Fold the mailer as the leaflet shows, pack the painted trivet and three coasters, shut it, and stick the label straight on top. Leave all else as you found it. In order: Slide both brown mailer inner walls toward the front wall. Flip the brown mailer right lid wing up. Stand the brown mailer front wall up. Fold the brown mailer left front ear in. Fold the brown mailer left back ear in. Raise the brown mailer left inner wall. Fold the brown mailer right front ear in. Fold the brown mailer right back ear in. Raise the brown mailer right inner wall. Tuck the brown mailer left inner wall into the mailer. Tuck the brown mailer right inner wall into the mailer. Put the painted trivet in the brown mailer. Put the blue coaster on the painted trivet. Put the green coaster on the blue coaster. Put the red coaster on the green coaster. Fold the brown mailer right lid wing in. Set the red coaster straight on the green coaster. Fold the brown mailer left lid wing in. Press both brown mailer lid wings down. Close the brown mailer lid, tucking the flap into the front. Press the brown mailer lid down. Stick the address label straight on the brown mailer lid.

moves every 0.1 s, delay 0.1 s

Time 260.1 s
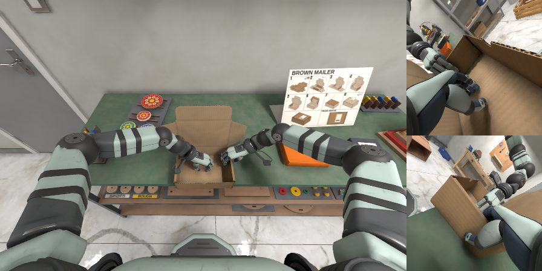C552 R529661336475597497404475487013t512529603i517555605m503554605r490555601e597586294 L499664330500600500400500501023t514476603i518443604m504439604r489436603e419587305 E500552

R499497500501500493500t505525488i500480492m501489495r500497499
R497496500502500487500t505525488m501490496
R497496500502500486500t505525487m500494498r500498500
R498497500502500490500t506526486i501484494m500494498
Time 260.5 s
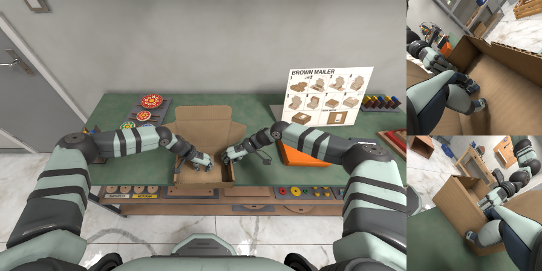C552 R529660336485599498402485487004t512532602i515549603m504548603r490551601e596585294 L499664330500600500400500501023t514476603i518443604m504439604r489436603e419587305 E500552

Rt506527486m500493498r500498500
Ri501483493m500492497
Rt505528485i499482492m500491497r500498500
L498499500500500500500
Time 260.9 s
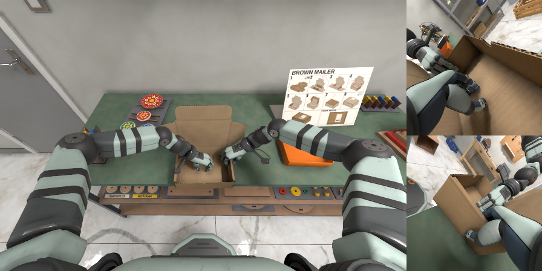C552 R529660336491600499401491487003t513532603i518549604m504548604r490549601e595583295 L499664330500600500400500501023t514476603i518443604m504439604r489436603e419587305 E500552

L486491500500499501500t499510501i500492501m500496501r500498500
Rt503529484m501491496r500498500 L475481499501498500500t499510501i500490501m500494501r500495500
L479470494501493499500t500511500i500491500m500492501r500492500
L494464491501487497500i500493500m500493500
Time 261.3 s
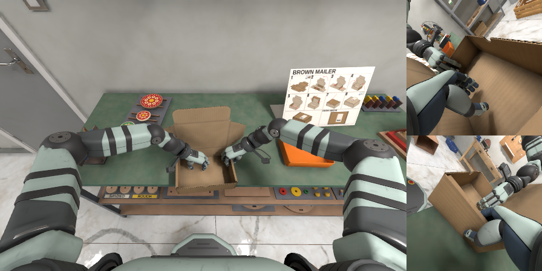C552 R529660335491600499401491487003t516531603i523547604m504547604r490548601e596582293 L493658329500600500400500498040t513487605i518434606m504434605r489433603e414583301 E500552

L504466489500483497500t500505500e485492492
Rm499490495r500497499 L507471488500482497500e488496493
L507480484502481496500m500499500e488501492
L507487480505479493500
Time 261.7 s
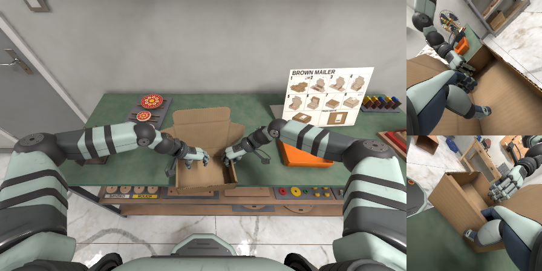C552 R529660335491600499401491487003t516531603i523547604m504547604r490548601e596582294 L494645325505600501404505474052t513493605i518429605m504428605r489428603e406579298 E500552

L508489476506478491500
L508490473506478491500
L508492473507479492500
Ri493483492m501490494r501497499 L509493475507480492500
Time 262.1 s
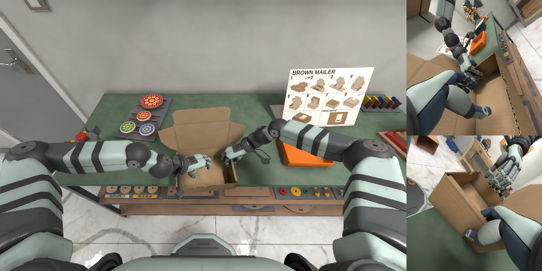C552 R529660335491600499401491487003t516531603i523547604m503547604r489547601e596582294 L498641315515598513418520446052t513493605i518428605m504428605r489428603e401582294 E500552

L517497479504486495500
L527502484e538508523
L538506490501499500500
L544509495
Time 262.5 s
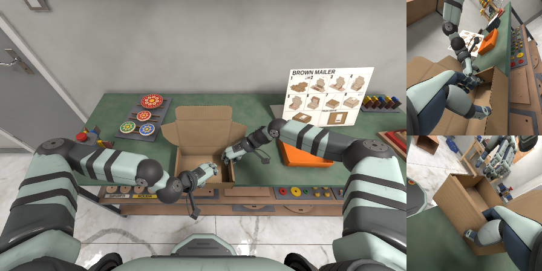C552 R529660335491600499401491487003t515531603i519548605m502546604r490546601e596582294 L507641308519596520430527434052t513493605i518428605m504428605r489428603e410586300 E500552

L540512499
L531514501
L517516502e511514501
Rm502489494 L505517504e497512497
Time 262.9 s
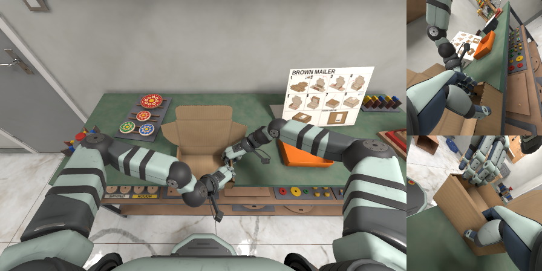C552 R529660335491600499401491487003t515532603i519548605m502546604r490546601e595582294 L522646307519596520430527434052t513493605i518428605m504428605r489428603e429590306 E500552

L498513506
L496511508i499502500
L497509509
L497510509i498503501
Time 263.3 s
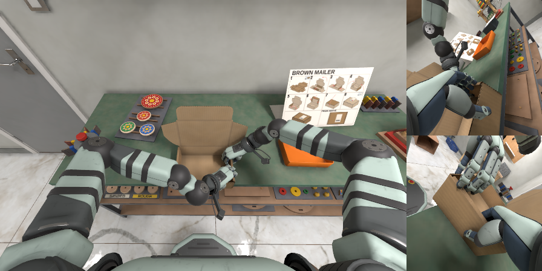C552 R530660336491600499401491487003t515531603i519548605m504546604r490546601e596583295 L523649310521596521430529435053t513493605i520426605m503429605r489428603e429593306 E500552

L497510507i497504501
Li497507501m500496501
Rt502529485 Li496510501m500495501
Li496511501m500493502
Rt502527487i498484493m500490494 Li496513501
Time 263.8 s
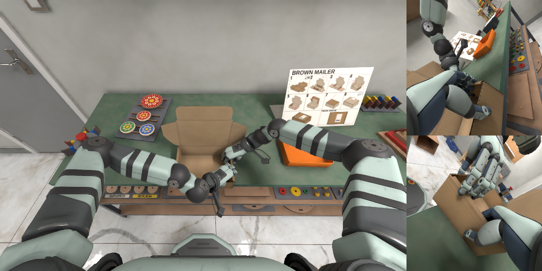C552 R529660336491600499401491487003t515531603i519548605m504546604r490546601e595583295 L523650312521596521430529435054t513494605i520421605m503432604r489428603e428592306 E500552

R499501499t501520492i498488495m500492495r500499500 L496508502i496514501m501492502
R499504499t500515494i497490496m500493496r499500500 L496510502i496515500m501491501
R500506498t499513496i494491496m501495497r500501500 L496511502i495516500m502490501
R500508498t499510497i497494498m500496498 L496511502i495518500
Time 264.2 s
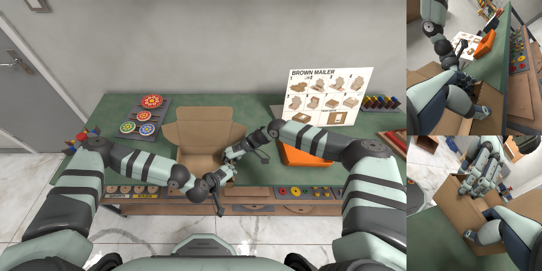C552 R529661336491600500401491487004t515530604i519548605m503546603r490546601e595583296 L523650312521595521430530435054t513494605i519422605m502432605r489428603e428593306 E500552

R500509499t500509497i499495498m500497498r500501501 L496511502i495519499m502489501
R500510500t500509497i500496499m500498499r500502501 L496512502i495520499m503488501
R500509500t500508498i500497499 Li495521499m503487501
R500508499 L496513502i495522498m504486501
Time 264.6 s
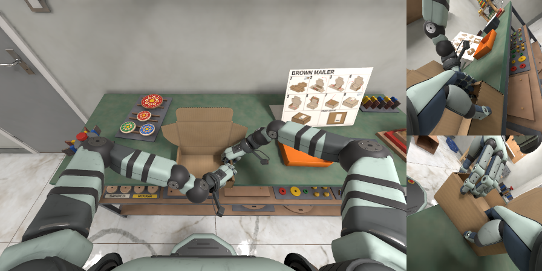C552 R529662337491600500401491487004t514530604i517548605m504546603r490548601e595584296 L524651313522595522431531435054t513493605i519422605m502432605r489428603e428593307 E500552

R500507499t499507498m500498500 Li495523498m504485501
R500508499i500497499 Li495524498m504484501
Rt499507498 Li495525498m505483502
Rt500506498 Li495526498m505482502
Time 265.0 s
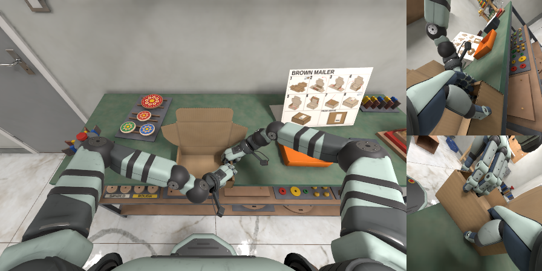C552 R529664336491600500401491487005t514530604i517548605m504547604r490548602e594585296 L524651313522595522431531435053t513493605i519422605m502433604r489428603e428593307 E500552

Li495527497m506481501
Ri500497499 Li495528497m506480501
Rt500509497i500496499 L495511501i495517500m504491502r500501500
Rt501519493i500491497m500495498r500499500 L496506499t500496500i497506501m502497502r500504500
Rt503530485i500484493m500491496r500497499 L496499497t500493500i498508501m501500501r500505500
Rt503531484i499483492m501491495 L497493495t501481498i498515501m501505500
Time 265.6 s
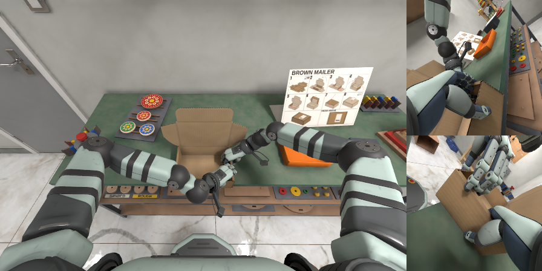C552 R529664336491600499401491487004t514531604i517548605m503547604r490548602e594585296 L523650312521595522430530435053t513492605i519421605m502432605r489430603e428592306 E500552

Ri498482492m501490495r500497499 L496487494t502470493i498523499m501509498
R500501497i493481491 L492484495499502500500t502475494
R500500497 L488484497500503500500t500485496i499515498m500507499r500501500
R502500499m500489494r500498499 L483484500500503499500t497520503i500494500m500495501e478489495
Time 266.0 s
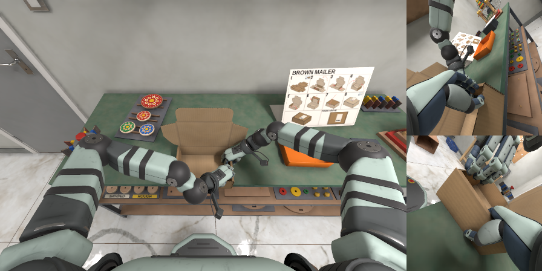C552 R529664336491600499401491487003t515532604i519548605m504547604r490546601e594584295 L521645309520596520429528436013t515466600i517441604m503440604r489433603e428590306 E500552

R504500501 L479486500500503499500i500490501m500492502r500499500e471492492
R509500504 L474487501500503499500e465492488
R513500506 L472488502500504499500t500509501
R517500508 L470489502500504499500
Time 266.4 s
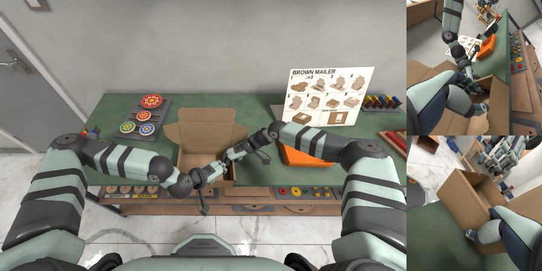C552 R532664337491600499401491487003t515532604i520548605m503546604r490546601e595584295 L512639310522596519426529439042t512488604i517433605m503433605r489432603e417586303 E500552

R518500509500501500500 L470489503500504499500
R519500509 L471490503500503499500
R519500509 L472491503501503499500
R516500508 L475492502501504499500
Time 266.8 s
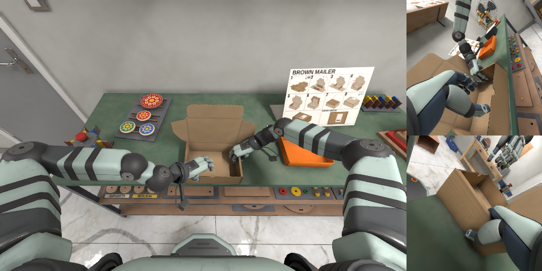C552 R540664341491600499401491488003t515532604i520548605m503546604r490546601e595583295 L499635312524595518424530443044t513489605i517433605m503433606r489432603e400582294 E500552

R513500507t500529484m501489493 L479493502500504500500
R508500504 L487496500
hold
hold
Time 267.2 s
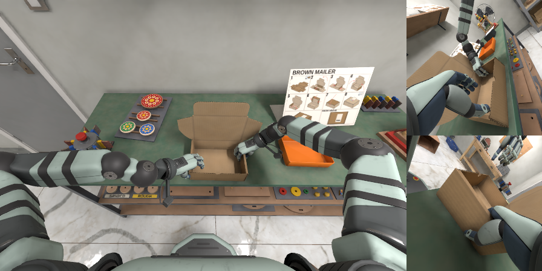C552 R545663344491600499401491488003t515532604i520548605m502546604r490546601e595582295 L492632312525595518421531447044t513489605i517433605m503433606r489432603e391579285 E500552

hold
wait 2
Rt500529485i497480490m502488493r501497499
L499499499
hold
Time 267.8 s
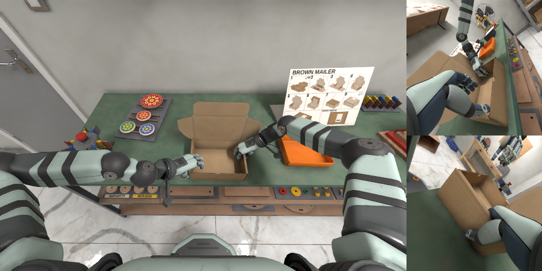C552 R545663343491600499401491488002t515532604i518548605m502546604r490545601e595582295 L492633312525595518421531447044t513489605i517433605m503433606r489432603e391579285 E500552

R500500499i499481491
L500500499
hold
Rt499517493i499490496m501493496r500499500 L501499498497496497500
Rt500502500i500499500m500499500r500499500 L503498497491487493500e502505502
R500499499t500499500i500501500m500501500r500501500 L504497498486480490500
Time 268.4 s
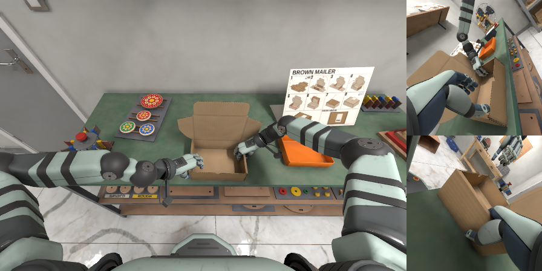C552 R545663343491600499401491487003t514532604i517548605m502546604r490545601e595582295 L492632312526595517423531444044t513489605i517433605m503433606r489432603e390579285 E500552

R500499500 L506495502485478488500
R500498500t500500499i500501499m500501499r500502500 L507494504485477488500
R500497499t500500499 L507492505485477488500
R500492498t500496500i499504500m500504500r500505500 L506490505484477488500
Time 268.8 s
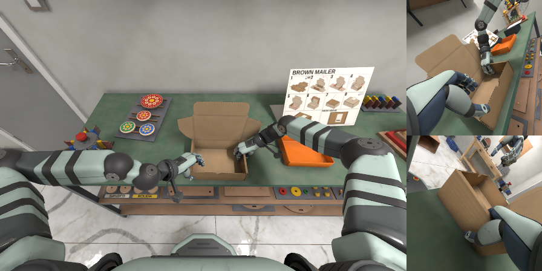C552 R545663344491600499401491488007t514529604i517550605m502548604r490547601e595582295 L495631313538592506449526418044t513489605i517433605m503433606r489432603e394579288 E500552

R500484498t499491500i500509500m500510501r500507500 L505488506484477488500
R500474497t499487500i500511500m500511501r500511501 L504487506485477488500
R500463496t499489500i501510500m501511501r500508501 L503487506485477488500e520479513
R500458495r500510501 L501486505484477488500e518479510
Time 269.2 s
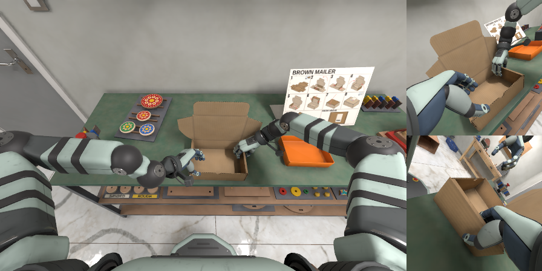C552 R545657343491600499401491488022t514522604i517558605m502556604r490554601e597578294 L497626315553585500483511402044t513489605i517433605m503433606r489432603e401571294 E500552

R500460495 L499485505484477487500
R500470491497505501500e510492491 L496485505484477488500
R500485484491514503500e517506485 L494485505484477488500
R500496477486522505500e523513478 L492484505484477488500
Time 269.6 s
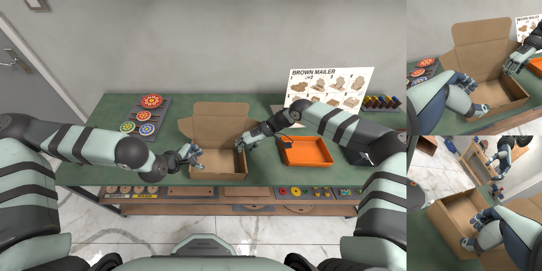C552 R545642341491600498401490491035t513515604i518563605m503563605r490563602e601571290 L497620318568574501515487402044t513489605i517433605m503433606r489432603e407562298 E500552

R499498475485524505500e523517474 L490485504484477488500
R497496475485525506500r499500500e523514472 L488484503484476488500
R494495475485525506500e521511473 L485485502485477488500
R493492475485525506500e519508472 L483485502485477487500
